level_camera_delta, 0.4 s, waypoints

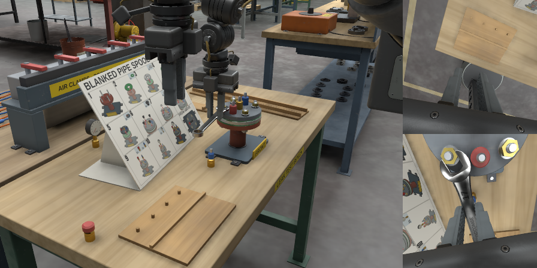R 37 394 967, 0 100 0, 92 0 -40, 17. L -46 223 634, 0 100 0, 36 0 93, 24. Base. Camera 541, 0 42 91, 100 0 0

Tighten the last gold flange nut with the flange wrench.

R501499504500500500483 L500500499 B500500500
